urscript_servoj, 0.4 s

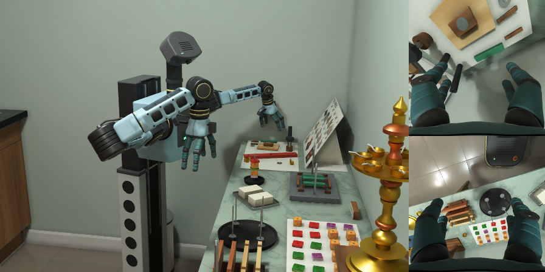R joints 135 84 -99 125 -64 115 137, 319 -327 295, 0 0 -100, 0 100 0, 112, tips 19 -66 131, 19 66 131, -19 66 131, -19 -66 131. L joints 118 119 -101 75 -114 83 115, 205 782 114, 13 29 -95, -93 37 -1, 100, tips 18 58 131, 19 -58 131, -19 -58 131, -19 58 131. Torso joints 648. Base. Camera 917 -1532 776, -42 86 -29, 90 43 0
servoj([2.3492, 1.4602, -1.7314, 2.1769, -1.1215, 2.0136, 2.3837]) # right
rq_move(0) # right
set_thumb([0.019, -0.066, 0.131]) # right
set_index([0.019, 0.066, 0.131]) # right
set_middle([-0.019, 0.066, 0.131]) # right
set_ring([-0.019, -0.066, 0.131]) # right
servoj([2.0619, 2.0729, -1.7657, 1.3104, -1.9826, 1.4424, 1.9993]) # left
rq_move(26) # left
set_thumb([0.018, 0.058, 0.131]) # left
set_index([0.019, -0.058, 0.131]) # left
set_middle([-0.019, -0.058, 0.131]) # left
set_ring([-0.019, 0.058, 0.131]) # left
set_torso([0.648])
set_base([0.000, 0.000, 0.0000])

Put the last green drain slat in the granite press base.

servoj([2.3485, 1.4614, -1.7320, 2.1783, -1.1227, 2.0129, 2.3834]) # right
servoj([2.0975, 1.9526, -1.9523, 1.0510, -2.0381, 1.3539, 2.4361]) # left
set_thumb([0.018, 0.059, 0.131]) # left
set_middle([-0.019, -0.057, 0.131]) # left
set_ring([-0.019, 0.057, 0.131]) # left
set_base([0.000, 0.000, -0.0001])
